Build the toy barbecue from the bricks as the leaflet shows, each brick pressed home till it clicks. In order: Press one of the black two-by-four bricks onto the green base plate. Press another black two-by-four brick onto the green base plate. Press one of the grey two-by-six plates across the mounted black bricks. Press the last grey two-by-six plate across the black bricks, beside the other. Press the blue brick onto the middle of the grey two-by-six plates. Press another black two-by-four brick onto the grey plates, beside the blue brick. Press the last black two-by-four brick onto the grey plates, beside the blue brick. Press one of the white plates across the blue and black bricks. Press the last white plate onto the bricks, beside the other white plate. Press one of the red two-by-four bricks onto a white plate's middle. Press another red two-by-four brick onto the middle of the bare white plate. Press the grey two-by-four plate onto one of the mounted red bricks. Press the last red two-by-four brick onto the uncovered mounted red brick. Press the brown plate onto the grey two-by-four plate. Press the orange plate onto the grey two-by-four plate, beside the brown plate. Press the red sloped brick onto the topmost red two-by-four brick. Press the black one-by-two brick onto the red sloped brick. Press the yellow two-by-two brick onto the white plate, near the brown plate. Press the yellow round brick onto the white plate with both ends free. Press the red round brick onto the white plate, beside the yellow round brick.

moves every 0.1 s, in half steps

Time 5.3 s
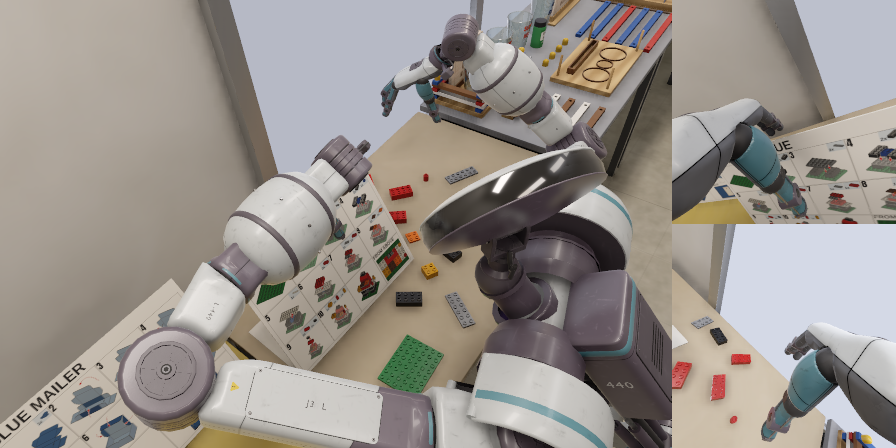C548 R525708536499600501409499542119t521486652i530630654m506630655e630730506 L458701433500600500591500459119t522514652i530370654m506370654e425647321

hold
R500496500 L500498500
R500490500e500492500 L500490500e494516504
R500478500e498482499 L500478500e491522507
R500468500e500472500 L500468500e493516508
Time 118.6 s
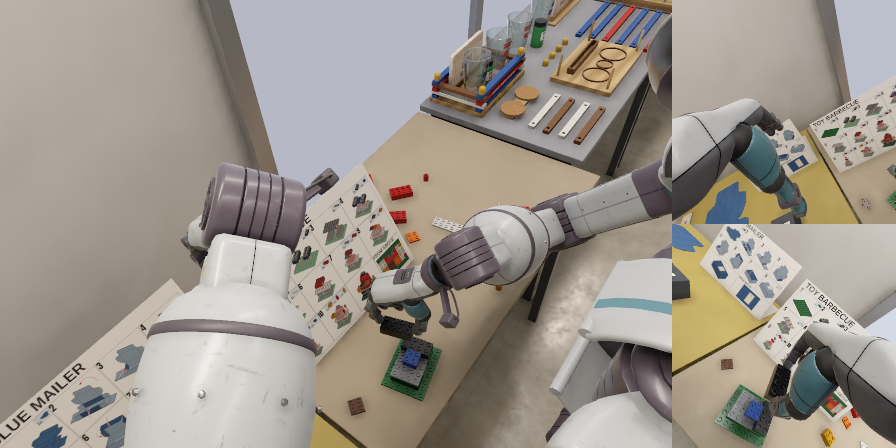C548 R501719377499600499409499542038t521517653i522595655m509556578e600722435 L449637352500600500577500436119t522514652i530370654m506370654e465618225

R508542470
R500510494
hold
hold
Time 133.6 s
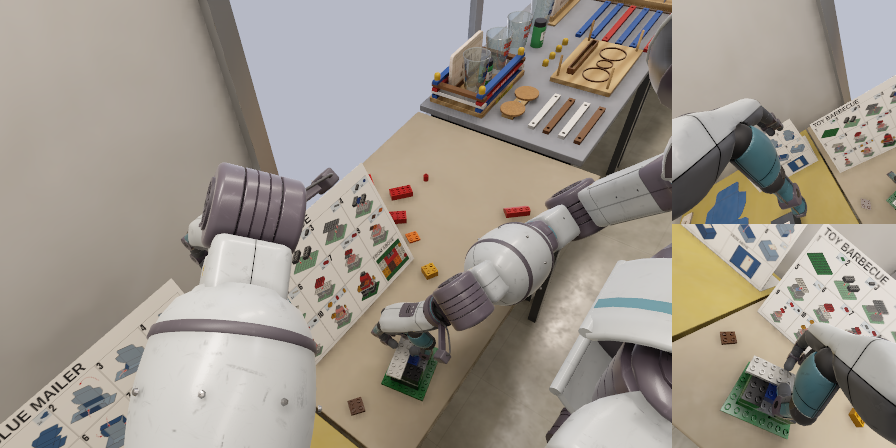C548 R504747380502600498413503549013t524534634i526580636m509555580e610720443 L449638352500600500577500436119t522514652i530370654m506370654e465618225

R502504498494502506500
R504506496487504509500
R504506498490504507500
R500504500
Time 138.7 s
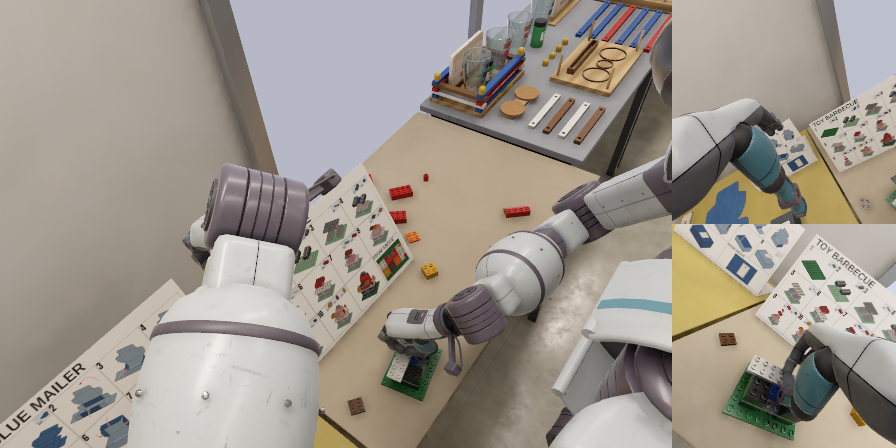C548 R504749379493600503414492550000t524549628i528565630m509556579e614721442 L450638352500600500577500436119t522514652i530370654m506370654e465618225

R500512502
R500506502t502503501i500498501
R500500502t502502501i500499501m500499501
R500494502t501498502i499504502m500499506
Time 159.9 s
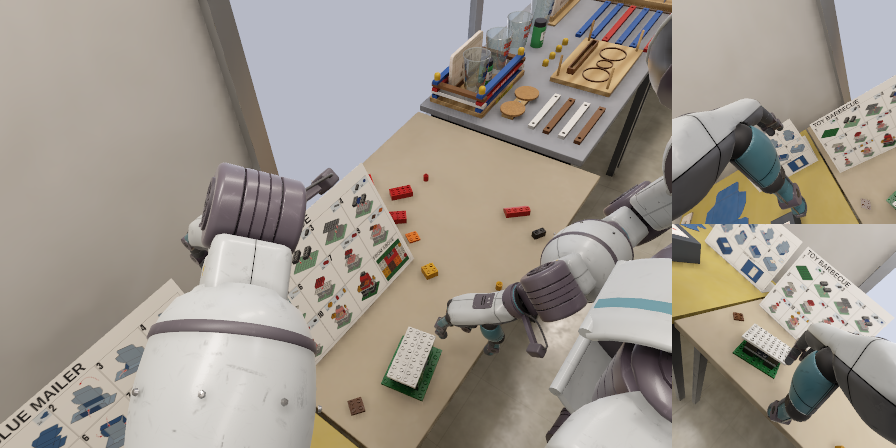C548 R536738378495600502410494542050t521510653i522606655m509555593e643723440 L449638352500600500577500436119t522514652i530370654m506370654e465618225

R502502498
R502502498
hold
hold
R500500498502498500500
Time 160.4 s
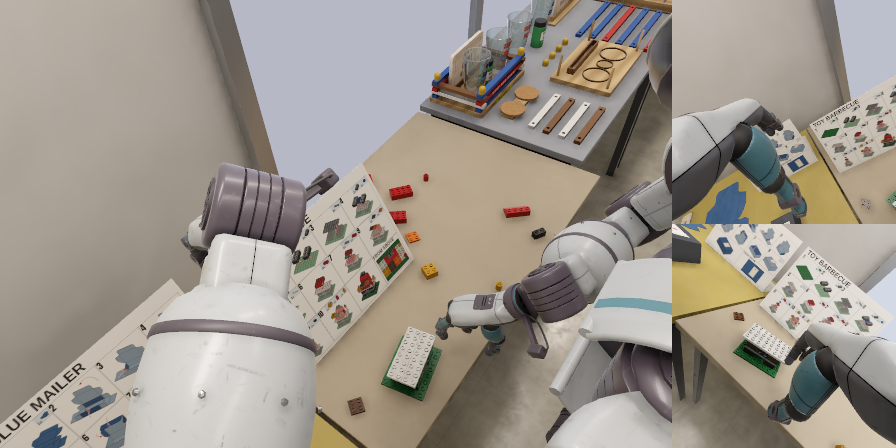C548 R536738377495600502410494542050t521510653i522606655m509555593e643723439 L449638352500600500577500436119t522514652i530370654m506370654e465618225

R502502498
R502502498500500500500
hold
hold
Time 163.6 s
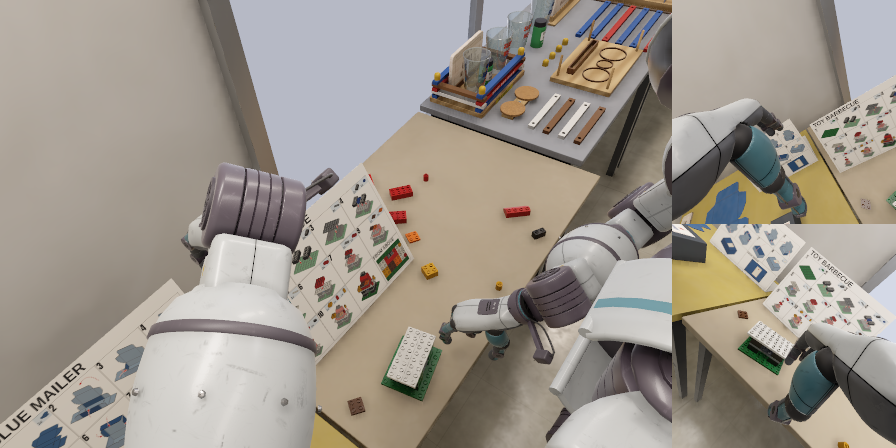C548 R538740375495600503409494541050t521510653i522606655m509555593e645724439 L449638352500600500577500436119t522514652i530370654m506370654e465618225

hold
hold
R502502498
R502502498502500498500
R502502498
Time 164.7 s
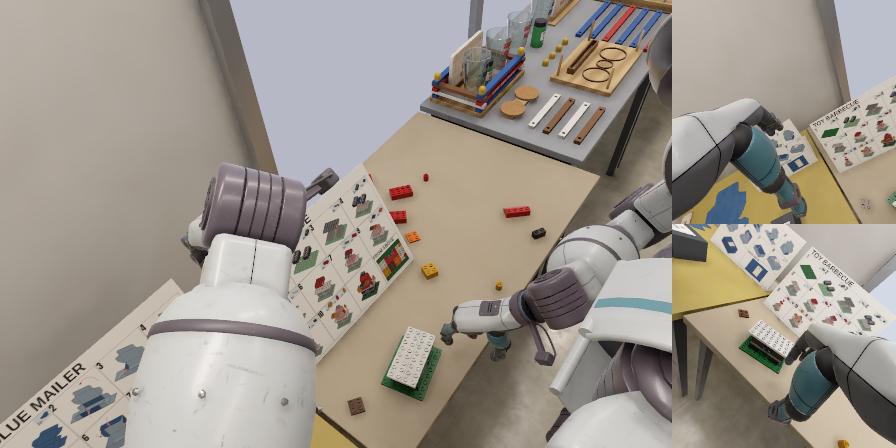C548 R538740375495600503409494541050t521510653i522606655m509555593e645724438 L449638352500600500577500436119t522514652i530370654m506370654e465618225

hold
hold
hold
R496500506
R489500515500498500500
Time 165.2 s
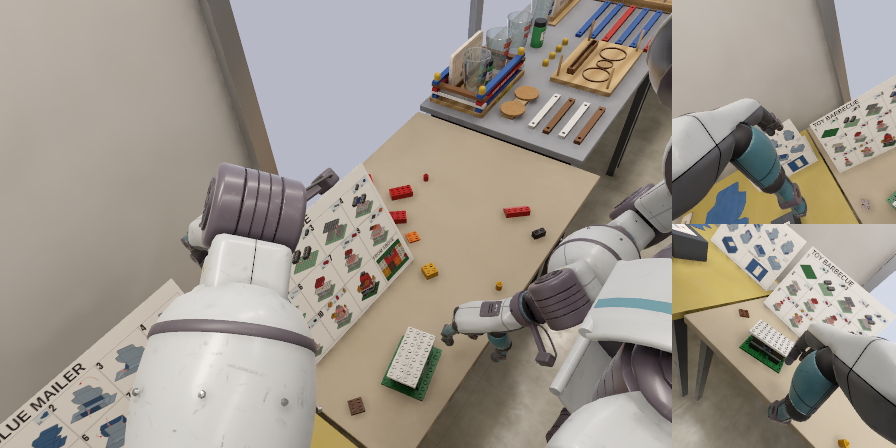C548 R538740375495600503409494541050t521510653i522606655m509555593e645724438 L449638352500600500577500436119t522514652i530370654m506370654e465618225

R476500539500496500500e494478536
R466500566500494498500e497464556
R466500600500492498500e515442579
R473502623498490500500e537424590
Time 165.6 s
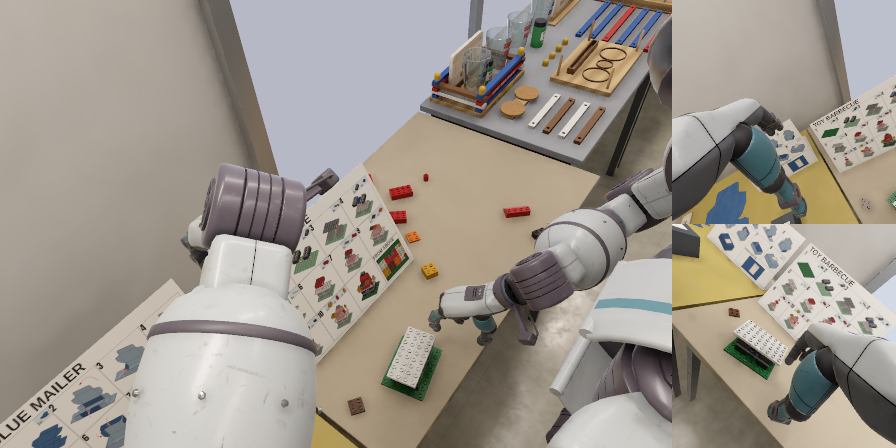C548 R533740387496600503407495537050t521510653i522606655m509555593e645717448 L449638352500600500577500436119t522514652i530370654m506370654e465618225

R484500637498490500500e556408596
R494500642498490500500e565400588
R502498640498490500500e569394578
R508502641498490500500e570394566
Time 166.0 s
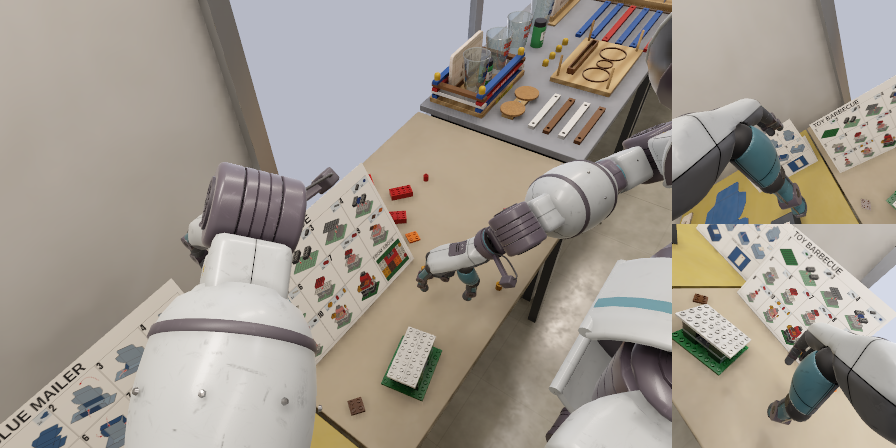C548 R531740414497600502405496530050t521510653i522606655m509555593e657698465 L449638352500600500577500436119t522514652i530370654m506370654e465618225

R512498641498490500500e569394556
R514500639498490500500e563398546
R514500639500490500500e554404537
R514500639500490500500e546412531
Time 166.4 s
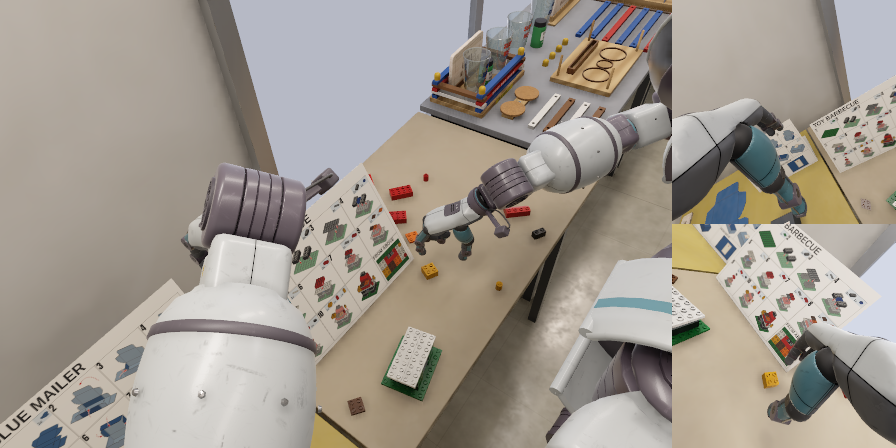C548 R533740442497600502403497523050t521510653i522606655m509555593e669678475 L449638352500600500577500436119t522514652i530370654m506370654e465618225

R512500639500490500500
R512500639498490500500
R506500639498490500500
R498500638498490500500
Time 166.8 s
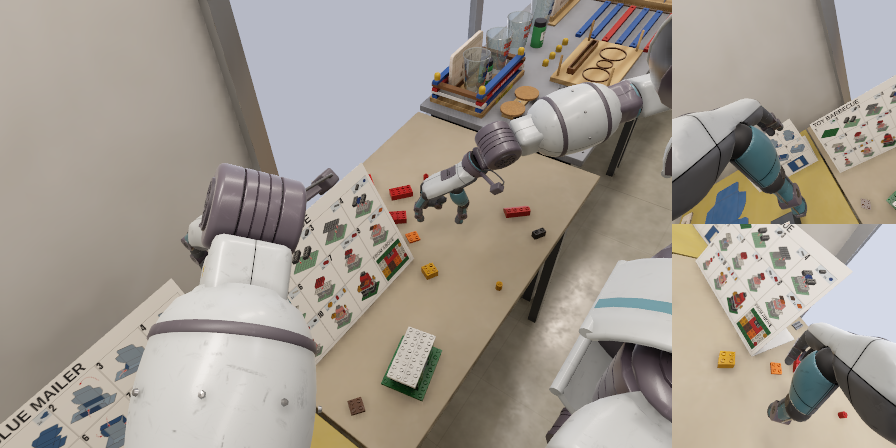C548 R535740470497600501401497516050t521510653i522606655m509555593e674664480 L449638352500600500577500436119t522514652i530370654m506370654e465618225

R478502633500490498500
R457502622500490498500
R419508577500488500500
R392518530500490500500e395548514
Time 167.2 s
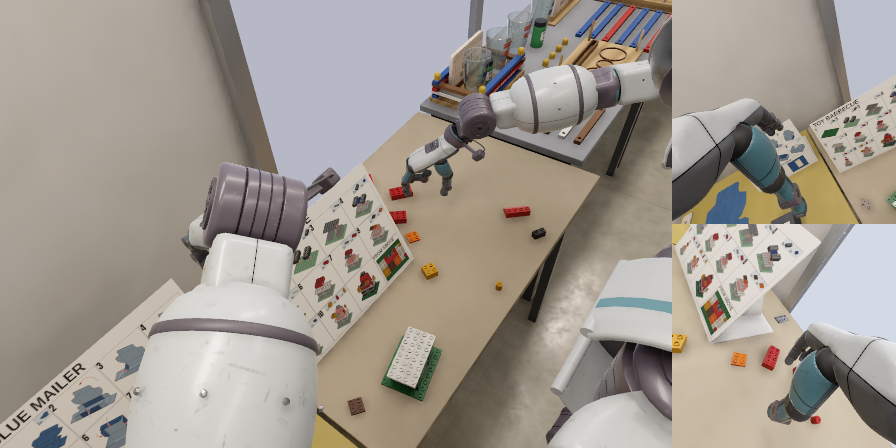C548 R527741494498600500400498509050t521510653i522606655m509555593e665664483 L450637352500600500577500436119t522514652i530370654m506370654e465618225

R391530485502490498500
R410536467502492498500
R444532467
R471520478
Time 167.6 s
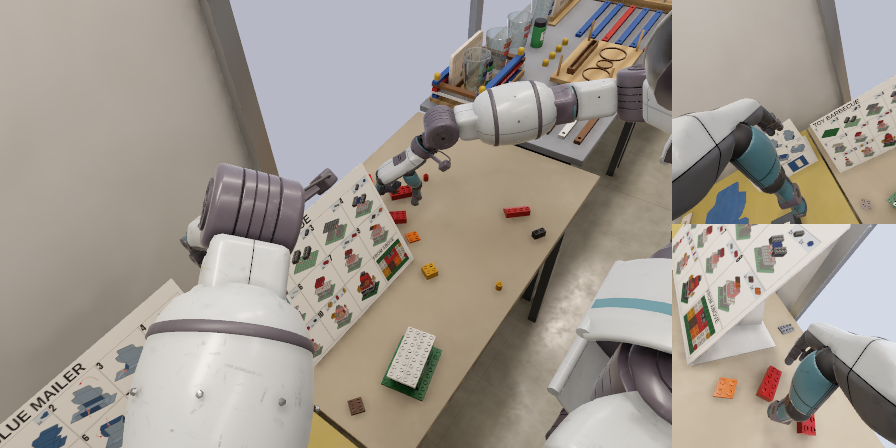C548 R509747490499600499400499503050t521510653i522606655m509555593e647674483 L449638352500600500577500436119t522514652i530370654m506370654e465618225

R492508494
hold
hold
hold
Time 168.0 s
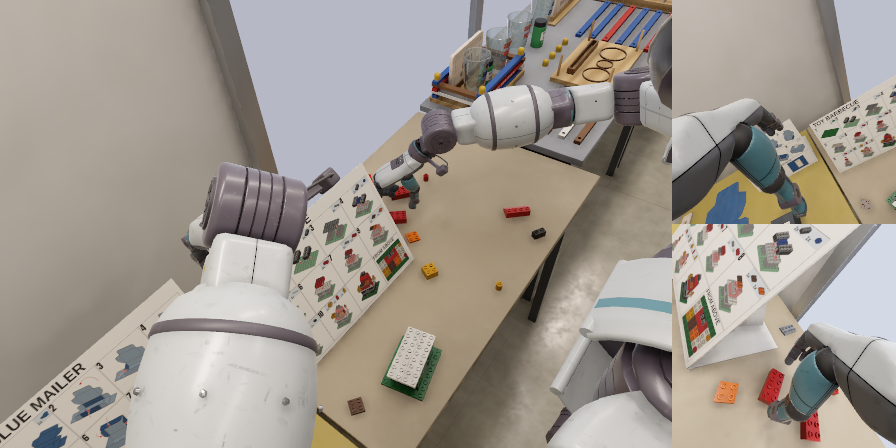C548 R508748489499600500400499503050t521510653i522606655m509555593e646675483 L450637352500600500577500436119t522514652i530370654m506370654e465618225

hold
hold
R500508500
R500516500
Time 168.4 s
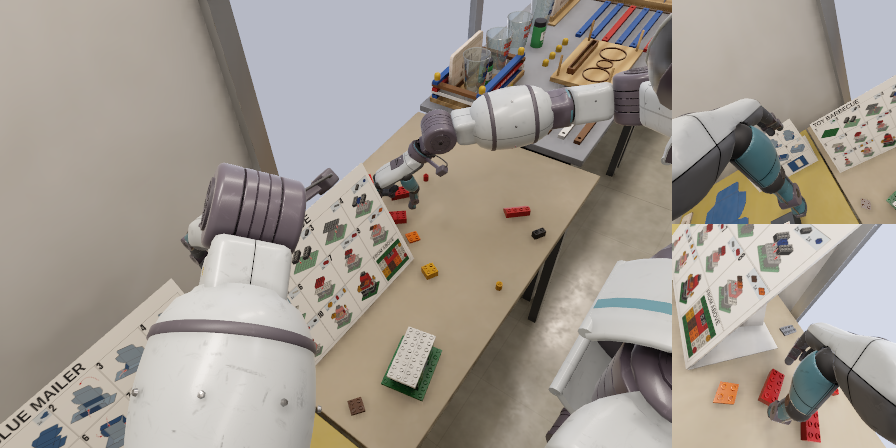C548 R508748489499600500400499503050t521510653i522606655m509555593e646675483 L449637352500600500577500436119t522514652i530370654m506370654e465618225

R498522498
R498522498500502500500
R500522500
R500522500t500502500i500498500
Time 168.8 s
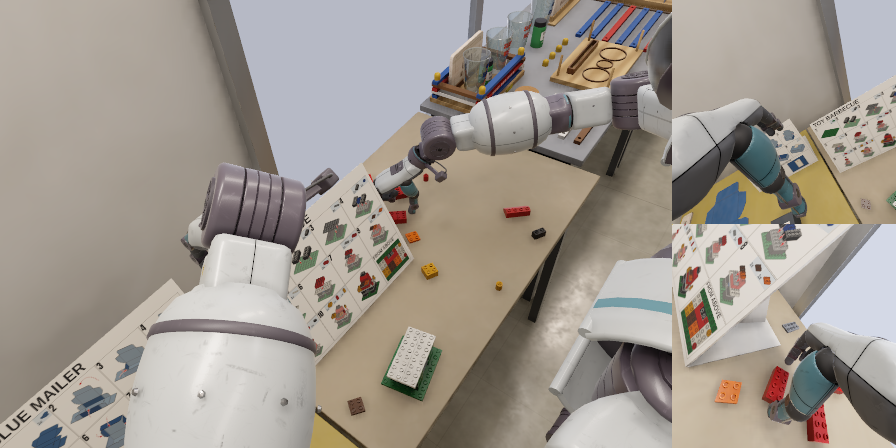C548 R507753489499600500400499504050t521510653i522606655m509555593e645677482 L449638352500600500577500436119t522514652i530370654m506370654e465618225

R500516500t500505500i500495500
R500510500
R500504500t500505500i500495500
Rt500504500i500495500
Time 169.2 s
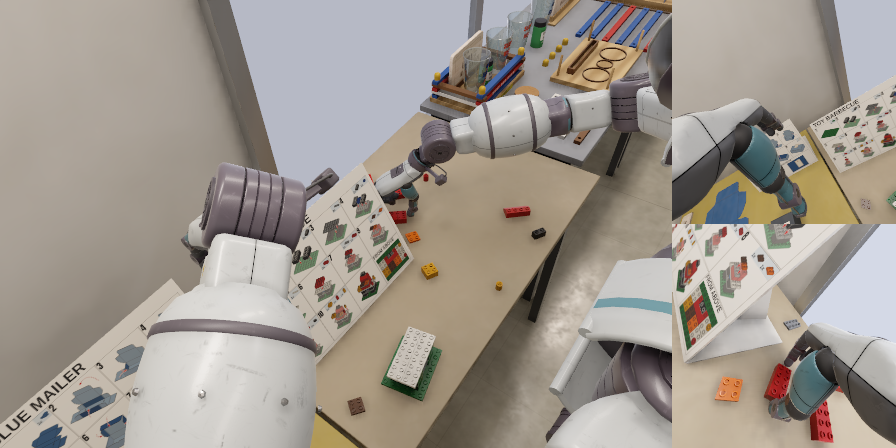C548 R507755489499600500400499504043t521515653i522601655m509555593e645678482 L449638352500600500577500436119t522514652i530370654m506370654e465618225

Rt500504500i500495500
R500500500t500504500i500495500
Rt500502500i500497500
Rt501510499i501490499m500500497
Rt501517498i502484498m500499496
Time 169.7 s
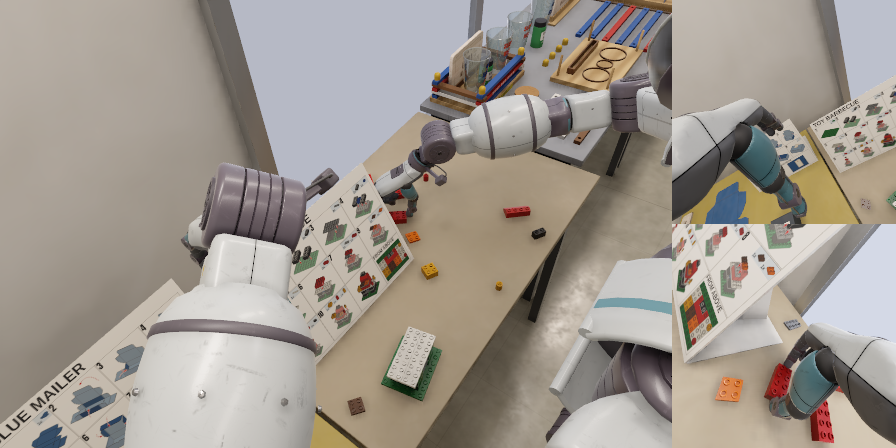C548 R507755489499600500400499504038t521517653i521597655m509555593e645678481 L449638352500600500577500436119t522514652i530370654m506370654e465618225

R502498498t501519497i502482497
R504494496t501520497i502480497m500500496
R515480489500496500500m500500496
R529460476500490500500m500500496
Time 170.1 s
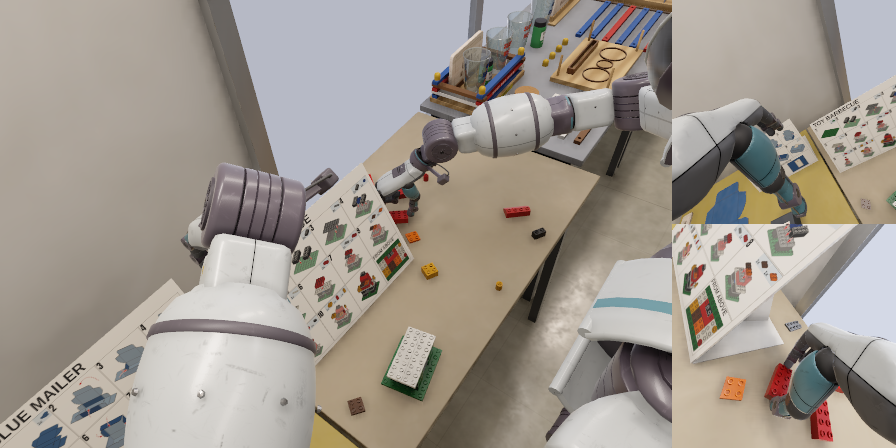C548 R509753487499600500400499502036t521518653i521596654m509554586e646677482 L449638352500600500577500436119t522514652i530370654m506370654e465618225

R548436461500484500500m500500496
R565418446500478500500
R580412435498474500500m500500496e575430513
R585418427498472500500
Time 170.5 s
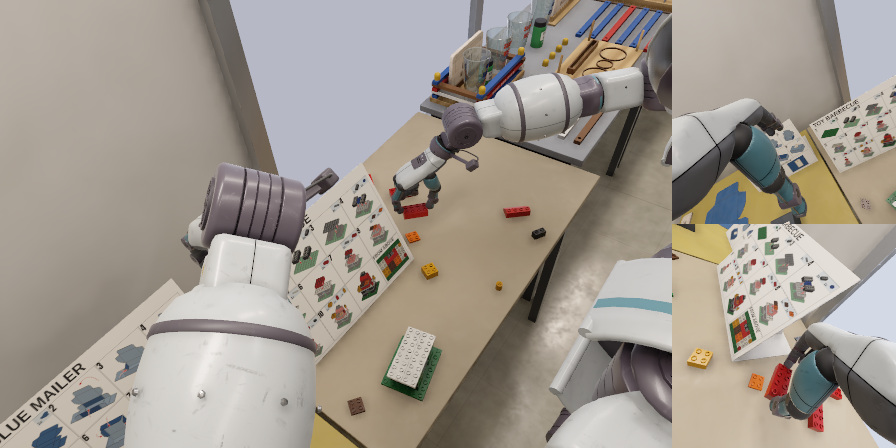C548 R523737476498600501401498487036t521518653i521596654m509554582e659667484 L449638352500600500577500436119t522514652i530370654m506370654e465618225

R579438419498470498500m500500497
R568462408496470498500
R548482399496470498500m500501498
R525494391496470498500
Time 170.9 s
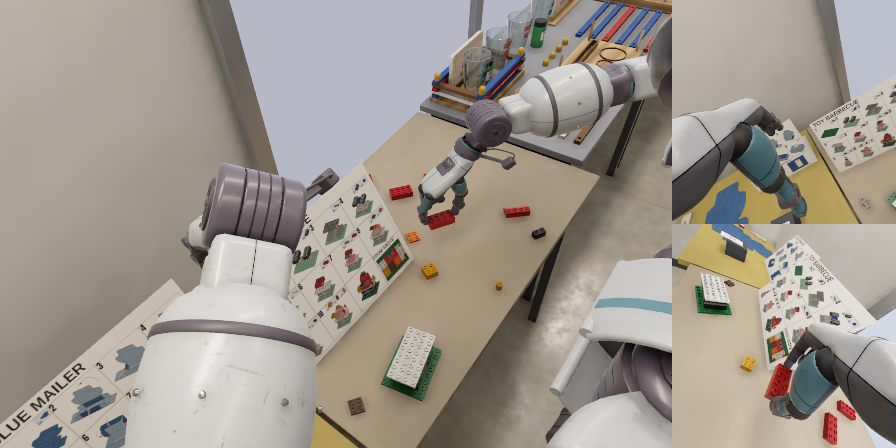C548 R535730457499600500405499468037t521518653i521596654m509555579e670659483 L449638352500600500577500436119t522514652i530370654m506370654e465618225

R499498388498470498500
R481500387498470498500
R469500388498470498500e432542506
R463502390498470498500e420544503
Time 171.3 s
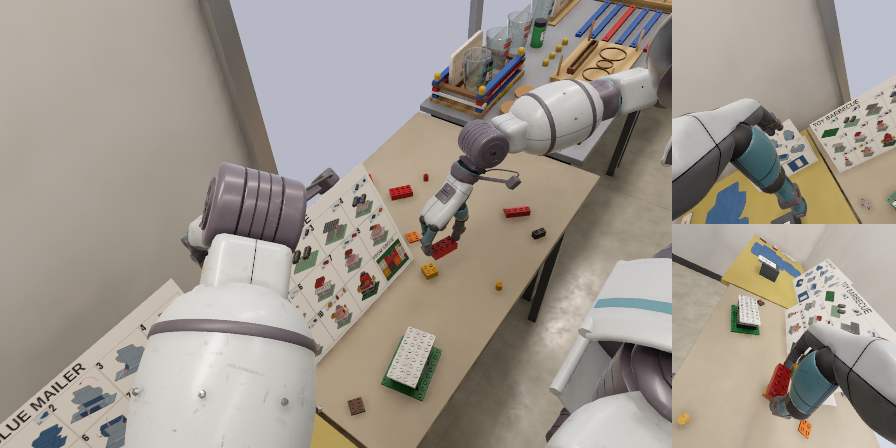C548 R531730435500600500414499449037t521518653i521596654m509555579e662666484 L449638352500600500577500436119t522514652i530370654m506370654e465618225

R456500391500470500500e412548501
R452500393500470500500
R452500393498472500500
R448498397498472500500
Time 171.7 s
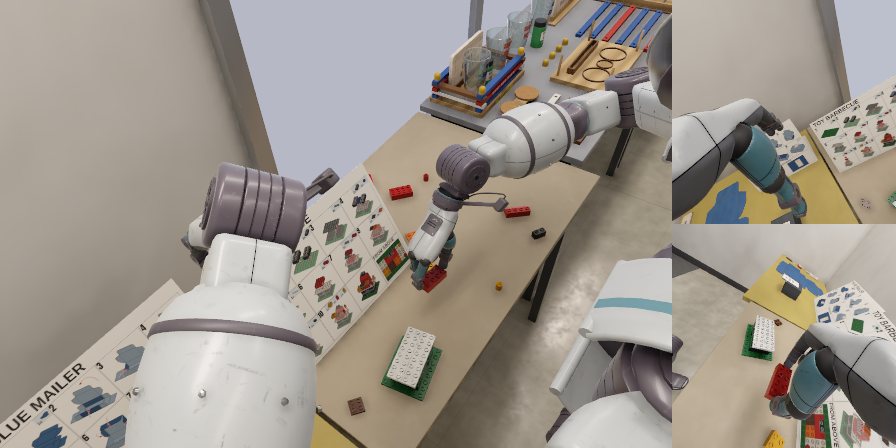C548 R522730413500600499426499433037t521518653i521596654m509555579e643676483 L449638352500600500577500436119t522514652i530370654m506370654e465618225

R448500397500472498500
R448502397500470498500
R448498399500470500500e383530475
R450500401498472500500e388526471
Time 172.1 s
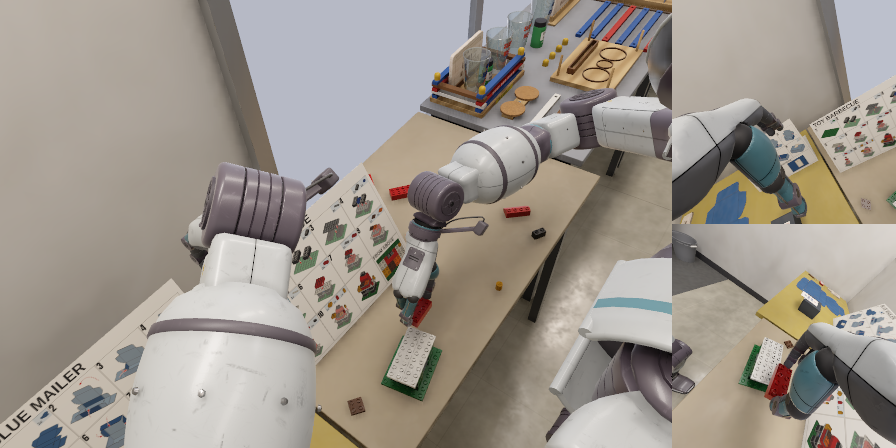C548 R511730393501600500442501419037t521518653i521596654m509555579e620684479 L449638352500600500577500436119t522514652i530370654m506370654e465618225

R453502413500476500500
R462508428500480500500
R473514450500486502500
R484526471498492502500
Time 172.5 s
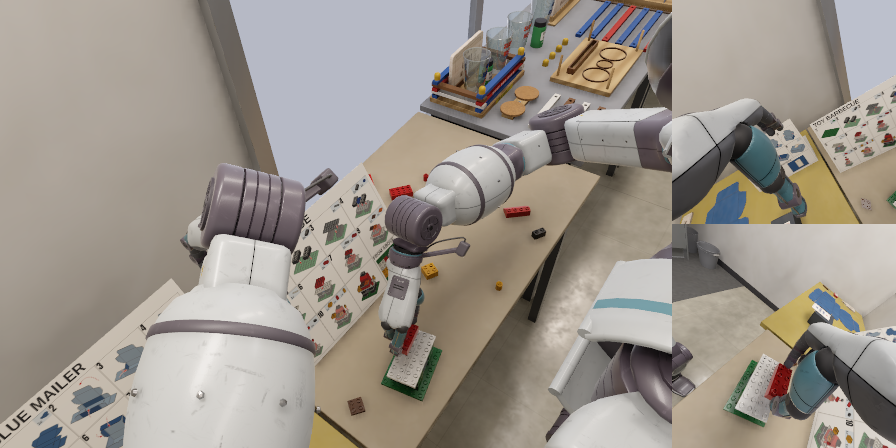C548 R504732379501600500452501412037t521518653i521596654m509555579e602688473 L449638352500600500577500436119t522514652i530370654m506370654e465618225

R493536486
R498538496
R500530500500500500500
R502518500
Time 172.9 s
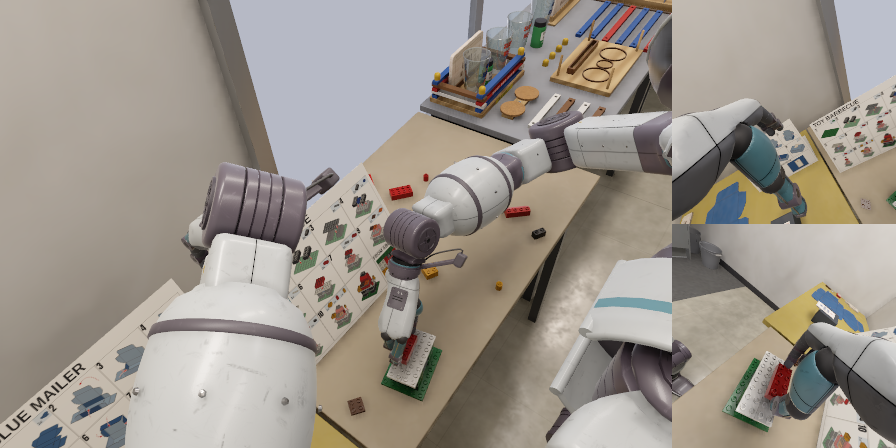C548 R504739378501600500453500412037t521518653i521596654m509555579e602691470 L449638352500600500577500436119t522514652i530370654m506370654e465618225

R500508500
hold
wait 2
R498500500500500502500
R498500498500498502500
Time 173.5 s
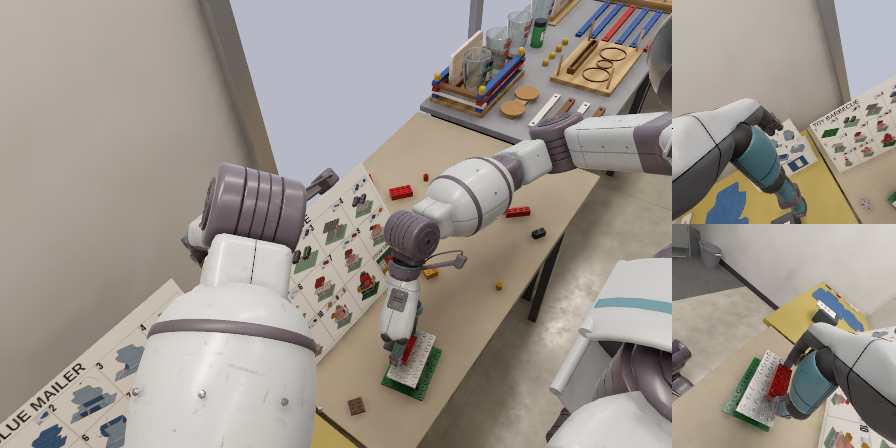C548 R503740378501600500453500412037t521518653i521596654m509555579e602692470 L449638352500600500577500436119t522514652i530370654m506370654e465618225

hold
R500502498
R500504500
R500506500
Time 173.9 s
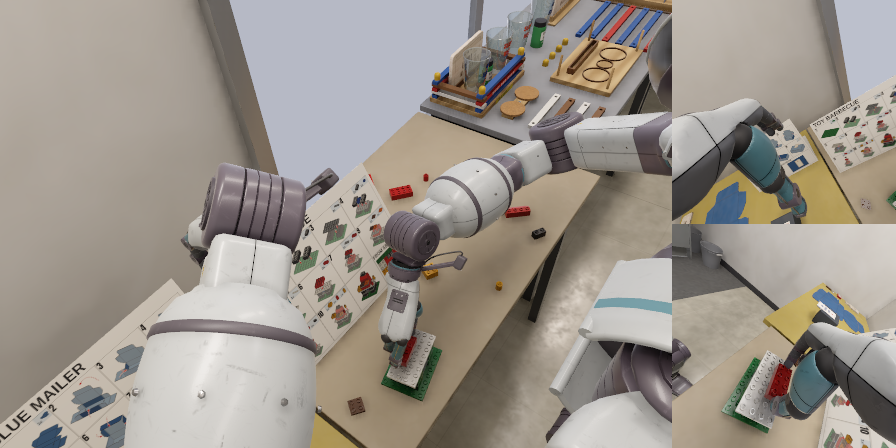C548 R503740378500600500454500411037t521518653i521596654m509555579e602692470 L449638352500600500577500436119t522514652i530370654m506370654e465618225

hold
R500504500
R500504500
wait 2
R500510500t502529494i505471494
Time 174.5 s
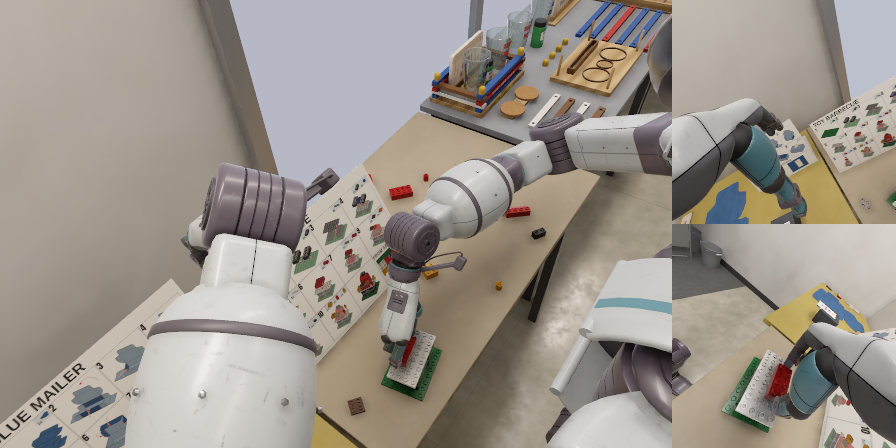C548 R503741378500600500454500411037t521518653i521596654m509555579e602692470 L449638352500600500577500436119t522514652i530370654m506370654e465618225

R500516500t502535492i505465491
R500520500t502536492m500501500
R502526500
R502530500500500500500
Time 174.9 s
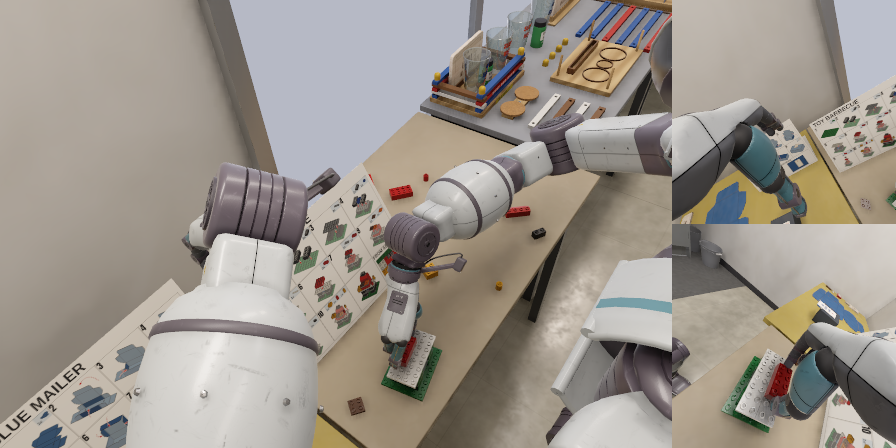C548 R503742378500600499454499411037t521518653i521595654m509556579e603693469 L450638352500600500577500436119t522514652i530370654m506370654e465618225

R502532500
hold
hold
R500526502
hold
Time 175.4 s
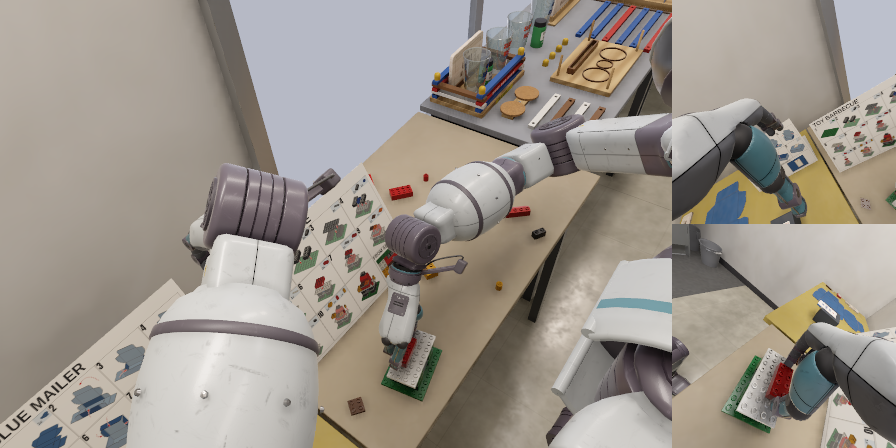C548 R503743378499600500454499411037t521518653i521595654m509556579e603693469 L450638352500600500577500436119t522514652i530370654m506370654e465618225

hold
R500520502
R500516502
R500510502
R500504502t503528495i504474495
R500500502t501510499i501491499
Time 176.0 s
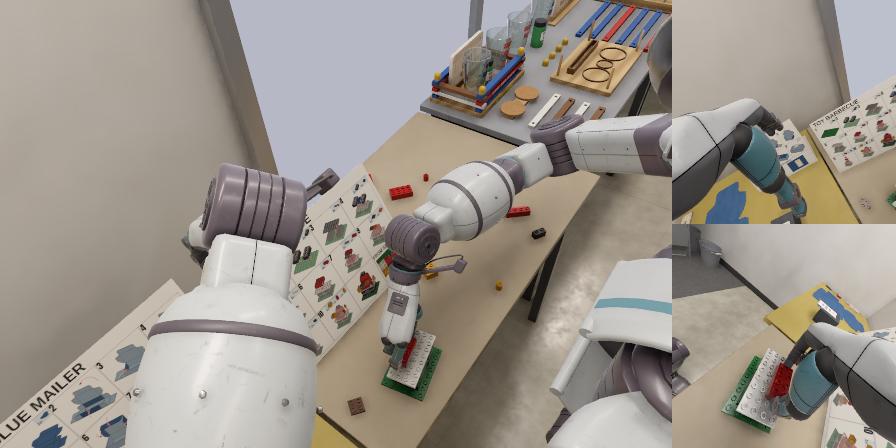C548 R503742378500600499454499411037t521518653i521595654m509556579e603693469 L449638352500600500577500436119t522514652i530370654m506370654e465618225

R500496502t500499500i500500501
Ri500501500
R502496500t500499500
hold
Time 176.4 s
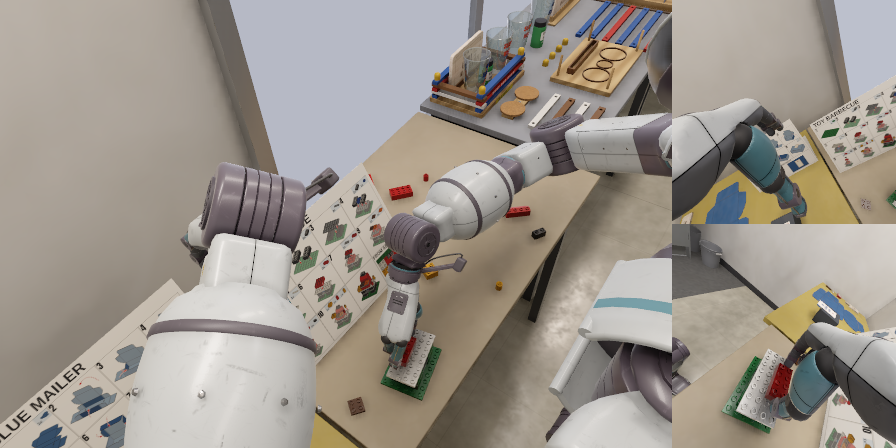C548 R503742378500600499454499411041t521515653i521597654m509556579e603693470 L449637352500600500577500436119t522514652i530370654m506370654e465618225

R500496498t500498500i500502500
R500488500t500494500i500507500m500499504
R500478500t500494500i500508500m500500507
R502462504t500497500i500505500m500500507
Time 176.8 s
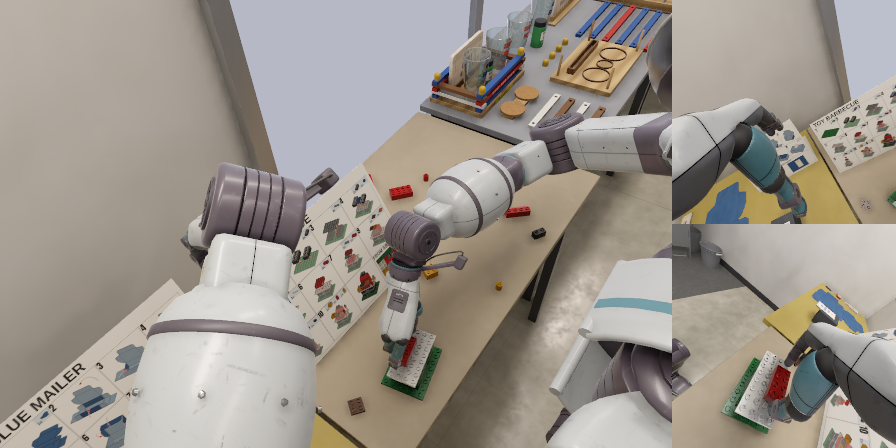C548 R503739378500600500454499411048t521511653i521603654m509555582e603692470 L449637352500600500577500436119t522514652i530370654m506370654e465618225

R505452510500502500500t501501500i500501500m500500507
R514462531500506500500t501500500i500501500m500499506e523472525
R529482556500512500500m500499506
R545496587500518500500t500499500
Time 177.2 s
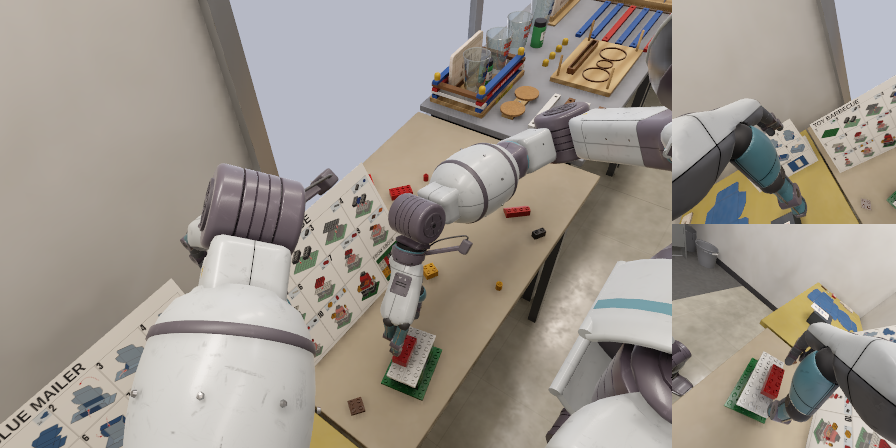C548 R506732384499600500450500413049t522510653i521605654m509555591e607687475 L449637352500600500577500436119t522514652i530370654m506370654e465618225

R558500608500522500500
R563502620498524500500
R563502624498526498500
R559502624500526498500
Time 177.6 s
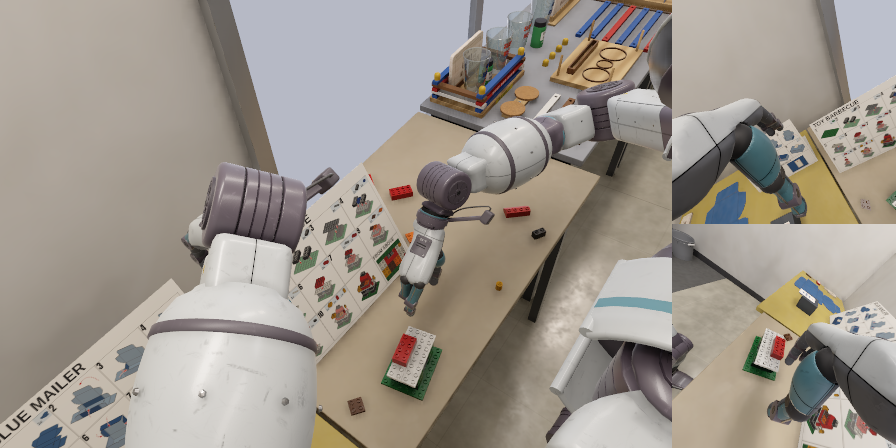C548 R518732407499600499437499423049t522510653i521605654m509555593e632680481 L450637352500600500577500436119t522514652i530370654m506370654e465618225

R555502625500526500500e615442521
R546500629500526500500
R540502635500526500500
R532500636500526500500
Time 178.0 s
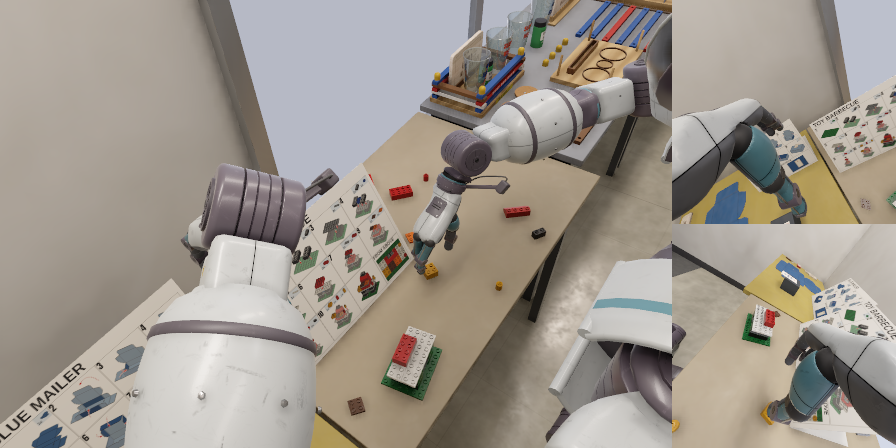C548 R527732433499600499424498435049t522510653i521605654m509555593e654669485 L449637352500600500577500436119t522514652i530370654m506370654e465618225

R524502636500524498500
R512500637500526498500
R502502638502526500500
R492502638502526500500e512478503
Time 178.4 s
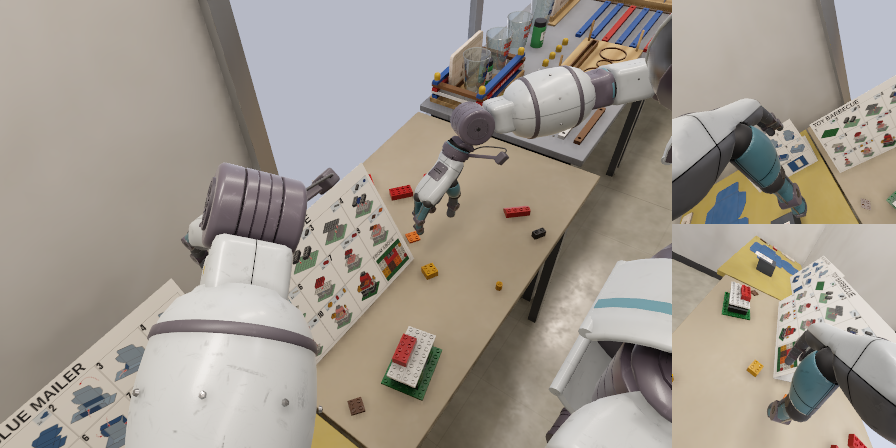C548 R531732460499600499413499450049t522510653i521605654m509555593e663662485 L449637352500600500577500436119t522514652i530370654m506370654e465618225

R484506637502526500500e496488506
R472514635502526500500e478502505
R464532630502524500500e464518504
R452546629502524500500e448528503
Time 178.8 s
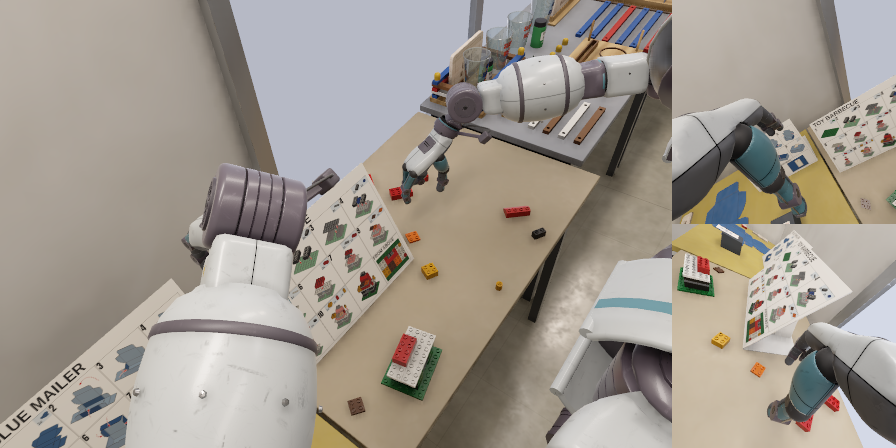C548 R526734488499600499406498466049t522510653i521605654m509555593e660662486 L450637352500600500577500436119t522514652i530370654m506370654e465618225

R447560621502524500500e436536502
R448564603502522500500
R453552583502518502500
R469536552504512500500
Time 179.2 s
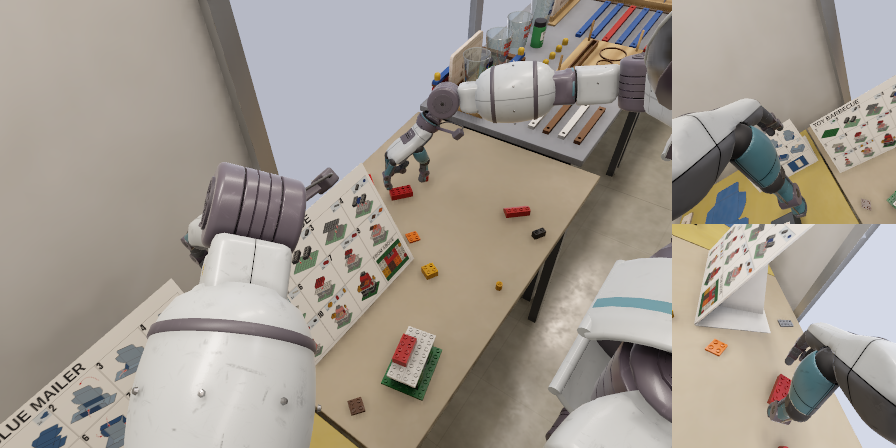C548 R516745510499600498402498480049t522510653i521605654m509555593e647669486 L449638352500600500577500436119t522514652i530370654m506370654e465618225

R482520527504508500500
R494508508
hold
hold
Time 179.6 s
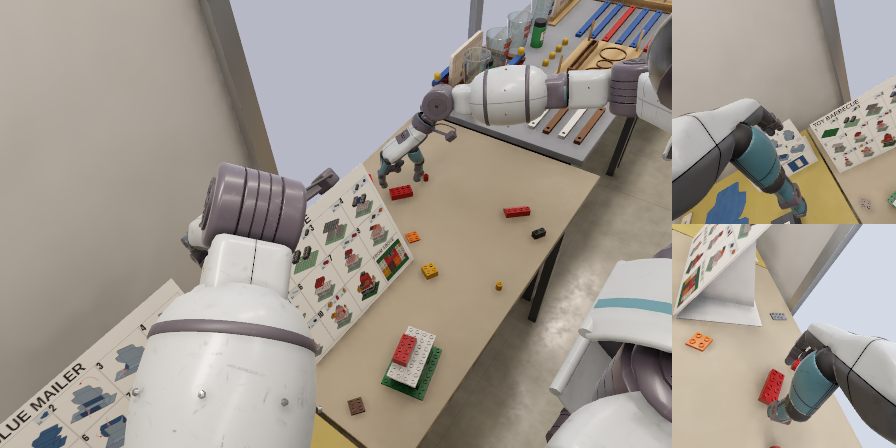C548 R514748513498600499401498484049t522510653i521605654m509555593e644671485 L449637352500600500577500436119t522514652i530370654m506370654e465618225

hold
hold
hold
hold
R498500498
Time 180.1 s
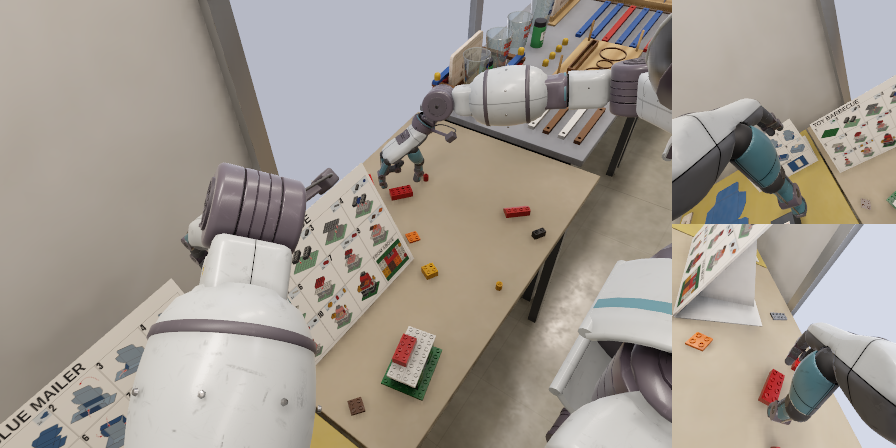C548 R514748513498600500401498484049t522510653i521605654m509555593e644671485 L449638352500600500577500436119t522514652i530370654m506370654e465618225

hold
hold
R500500500
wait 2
R500508500
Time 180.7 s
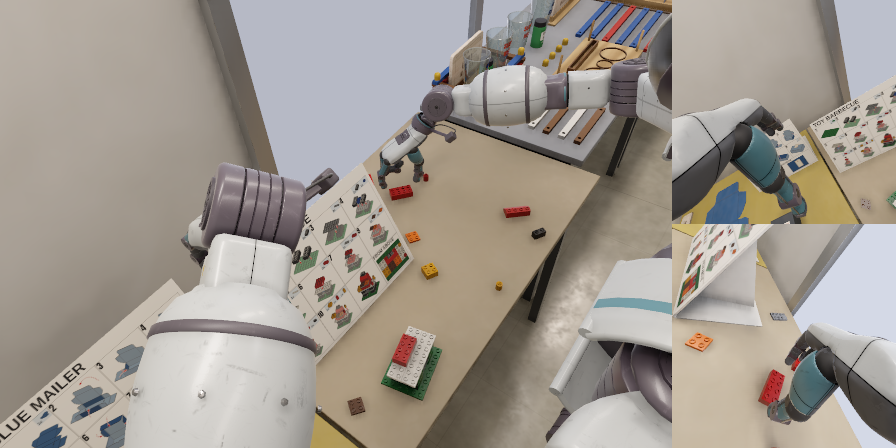C548 R514748513498600500401498484049t522510653i521605654m509555593e644671485 L449638352500600500577500436119t522514652i530370654m506370654e465618225

R500516500
R500522500
R500524500500502500500
R500522500
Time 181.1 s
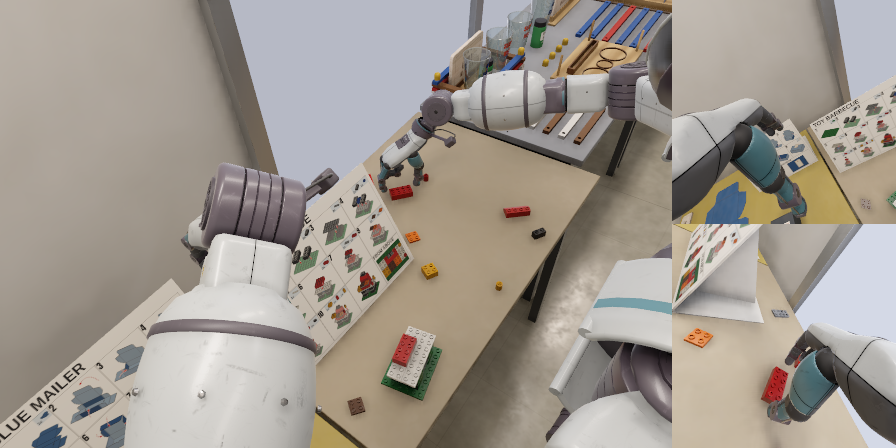C548 R514752513498600500401498484049t522510653i521605654m509555593e643673485 L449638352500600500577500436119t522514652i530370654m506370654e465618225

R500520500
R500514502
R500512500
hold
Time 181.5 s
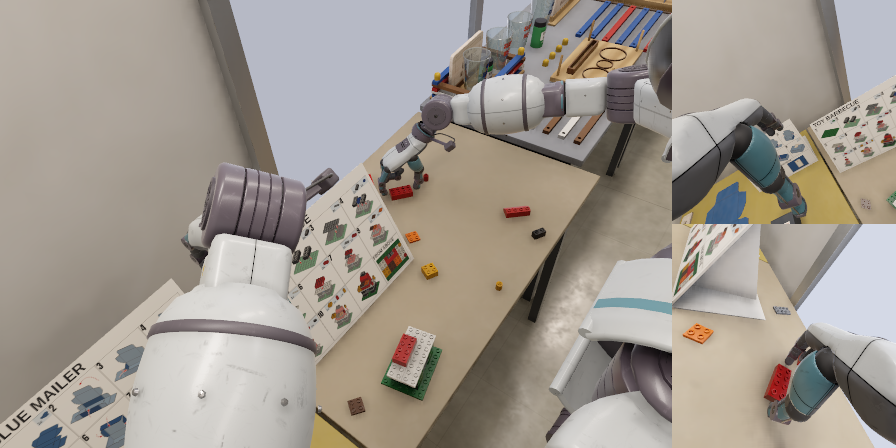C548 R514755513498600500401498485049t522510653i521605654m509555593e643674484 L449638352500600500577500436119t522514652i530370654m506370654e465618225

R500502500
Rt500502500i500497500
Rt500506500i500494500
hold
Rt500505500i500494500
